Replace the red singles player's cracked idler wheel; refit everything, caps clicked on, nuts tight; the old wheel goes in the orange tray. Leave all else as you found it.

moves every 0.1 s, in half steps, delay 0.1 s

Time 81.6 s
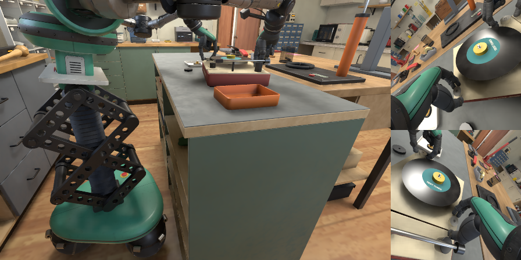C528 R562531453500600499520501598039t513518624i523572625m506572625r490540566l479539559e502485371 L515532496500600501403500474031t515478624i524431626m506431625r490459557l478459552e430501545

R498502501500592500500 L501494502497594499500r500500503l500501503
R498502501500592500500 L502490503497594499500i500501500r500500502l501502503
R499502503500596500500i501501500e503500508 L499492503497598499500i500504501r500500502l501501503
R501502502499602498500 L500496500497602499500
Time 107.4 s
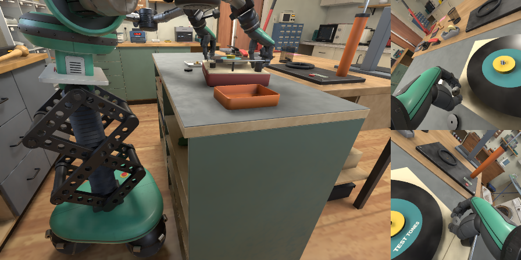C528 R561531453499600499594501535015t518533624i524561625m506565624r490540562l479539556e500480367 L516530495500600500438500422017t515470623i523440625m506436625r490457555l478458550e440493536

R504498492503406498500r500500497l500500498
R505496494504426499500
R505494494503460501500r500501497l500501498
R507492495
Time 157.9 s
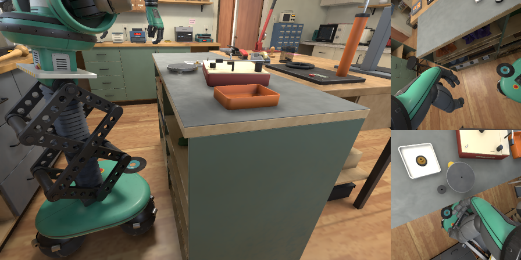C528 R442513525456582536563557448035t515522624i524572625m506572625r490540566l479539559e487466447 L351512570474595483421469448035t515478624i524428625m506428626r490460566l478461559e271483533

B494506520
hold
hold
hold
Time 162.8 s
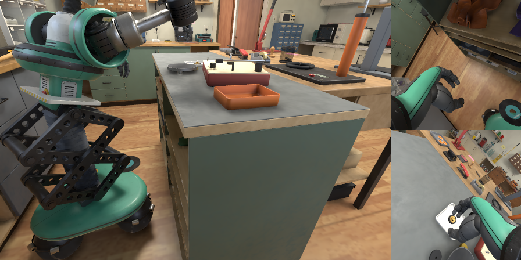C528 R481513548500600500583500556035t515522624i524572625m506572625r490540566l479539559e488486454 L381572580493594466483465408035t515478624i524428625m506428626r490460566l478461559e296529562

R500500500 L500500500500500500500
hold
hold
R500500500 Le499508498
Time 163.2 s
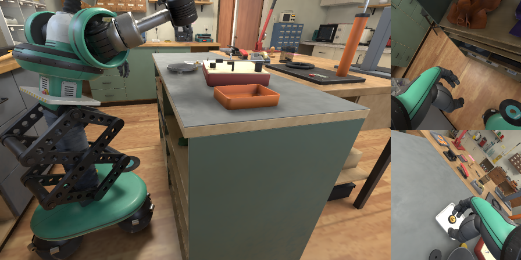C528 R481513548500600499583500556035t515522624i524572625m506572625r490540566l479539559e488486454 L381572580493594466482466408035t515478624i524428625m506428626r490460566l478461559e296529562

R499498498 L500508500e502520499
R499496498e502512503 L499518498e504534499
R500498500e503518505 L500526500e504544502
Re503524508 L500530500498500501500e505552504
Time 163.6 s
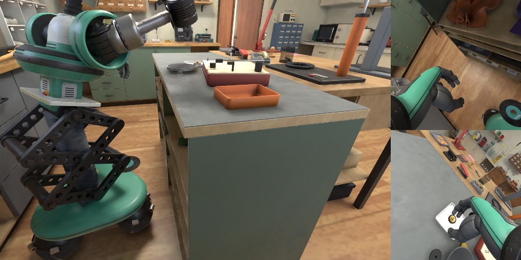C528 R481513547500600500583500556035t515522624i524572625m506572625r490540566l479539559e488487455 L381575580493594466482466408035t515478624i524428625m506428626r490460566l478461559e296533561

Re505530511 L502536499e506558505
Re505534514 L502538499e505560507
R498496501503500501500e505534514 L500540500e503562508
Re504536517 L498540501e504564509
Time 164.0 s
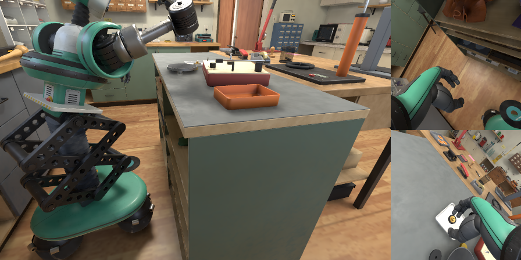C528 R481513547500600500583500556035t515522624i524572625m506572625r490540566l479539559e489493457 L382582580493594466482465408035t515478624i524428625m506428626r490460566l478461559e297544562

R500496500500500500500e502536518 L500538500e504562509
Re501532519 L500534500e506556508
R499498498e501528516 L499528498e505550507
R499500498e502524513 L499522498e503544505
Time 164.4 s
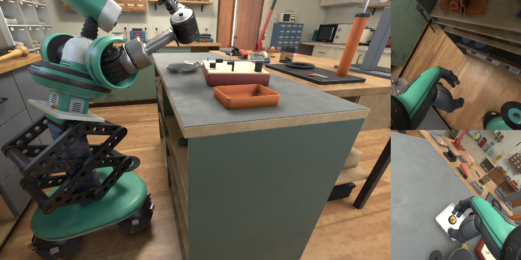C528 R481513548500600500583500556035t515522624i524572625m506572625r490540566l479539559e490501461 L381591580493594466483465408035t515478624i524428625m506428626r490460566l478461559e298560564

R500502500e501520512 L499516498e505536504
R500502500e500512507 L502508499502500499500e504526502
L502500499e504516499
Le502506499
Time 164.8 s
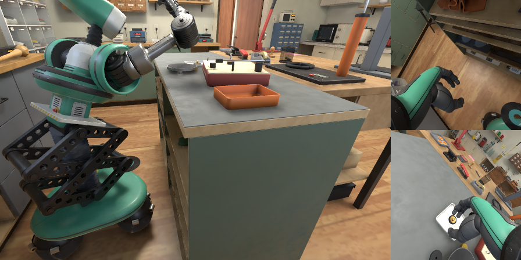C528 R481513548500600500583500556035t515522624i524572625m506572625r490540566l479539559e490504463 L381593580493594467482466408035t515478624i524428625m506428626r490460566l478461559e299565565

hold
hold
hold
L500520493496500501500e494496499
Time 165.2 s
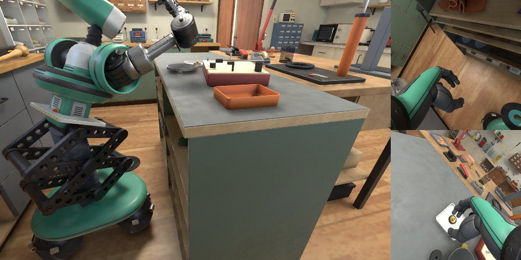C528 R481513548500600500583500556035t515522624i524572625m506572625r490540566l479539559e490504462 L381593580494594467482466408035t515478624i524428625m506428626r490460566l478461559e299565565

L501542484489498502500e492494498
L506566477482494502500e497506495
L507580471479494502500
L508594466478494503500
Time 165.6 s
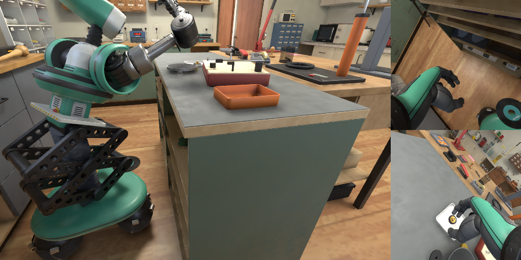C528 R481513548500600500583500556035t515522624i524572625m506572625r490540566l479539559e490504463 L382603576493591458485458411035t515478624i524428625m506428626r490460566l478461559e298565565

L508602463476492504500
L508604463473492504500
L507604461475492502500
L507604461475492502500
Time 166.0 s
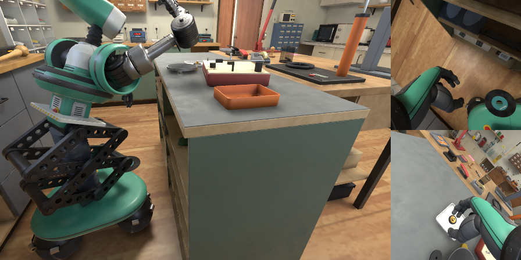C528 R481513548500600500583500556035t515522624i524572625m506572625r490540566l479539559e490504463 L384623568493581442491441419035t515478624i524428625m506428626r490460566l478461559e300573561

L507604461475492502500
L507602461475492502500
L507602461476492500500
L507604461476492500500
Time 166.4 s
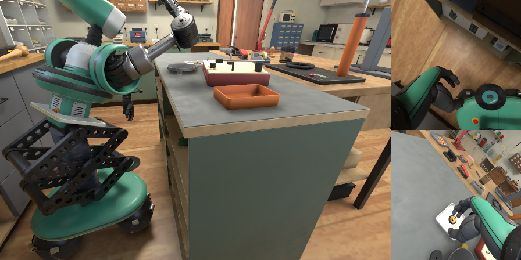C528 R481513548500600500583500556035t515522624i524572625m506572625r490540566l479539559e490504463 L386645560495569427496427431035t515478624i524428625m506428626r490460566l478461559e304583556

L507604461476492500500
L507604461476492500500
L507604461476492500500
L506604459476494500500
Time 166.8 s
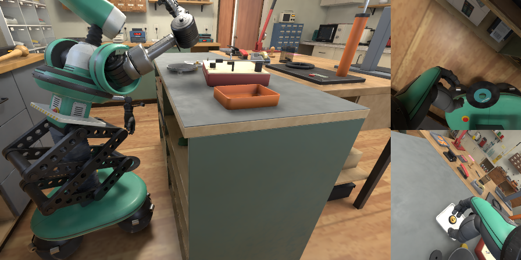C528 R481513548500600500583500556035t515522624i524572625m506572625r490540566l479539559e490504463 L388666551500554416500416446035t515478624i524428625m506428626r490460566l478461559e310592551

L506600462476494500500
L505594465476496500500
L503586469478496500500
L501572473483498500500
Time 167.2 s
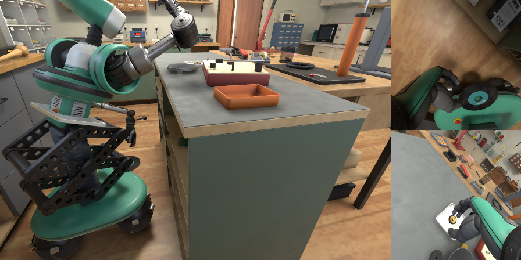C528 R481513548500600500583500556035t515522624i524572625m506572625r490540566l479539559e490504463 L389686543503536407501407464035t515478624i524428625m506428626r490460566l478461559e321600545

L499558477486500500500
L499542484490500500500
L499528488493498500500
L499514496
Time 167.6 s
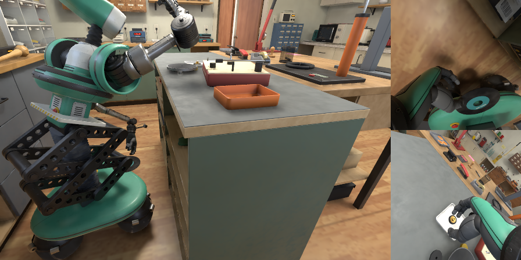C528 R481513548500600500583500556035t515522624i524572625m506572625r490540566l479539559e490504463 L389697538503526404501403474035t515478624i524428625m506428626r490460566l478461559e333604542

L501504497500500500500
hold
hold
L498500501
hold
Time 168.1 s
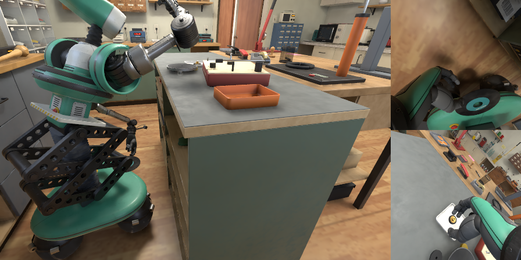C528 R481513548500600500583500556035t515522624i524572625m506572625r490540566l479539559e490504463 L389698538504525403501403475035t515478624i524428625m506428626r490460566l478461559e336605541

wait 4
L502498499
hold
hold
hold
L501502487
L503504476
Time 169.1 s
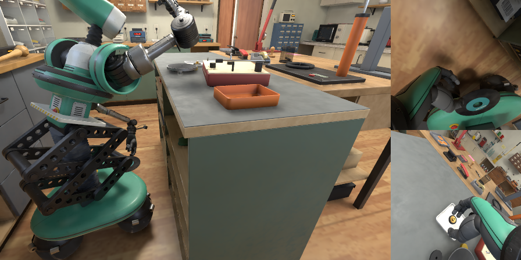C528 R481513548500600500583500556035t515522624i524572625m506572625r490540566l479539559e490504463 L389698538504526403501403474035t515478624i524428625m506428626r490460566l478461559e336605541

L504506471
L504504471
L504502471
L501500470
